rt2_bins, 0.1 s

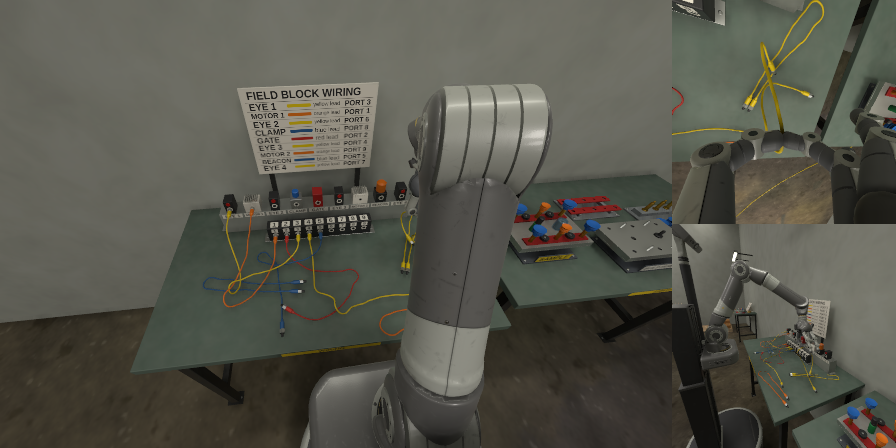R 554 -225 241, -4 -25 -97, 13 -96 25, 0, tips 0 -12 159, 30 95 176, 0 6 161, -30 95 176. Base. Head -8 47. Camera 19 146 815, 67 -9 -73, -14 -99 0

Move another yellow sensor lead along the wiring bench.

0 129 140 114 129 130 128 255 128 128 128 128 128 128 128 128 128 128 128 128 128 128 128 128 128
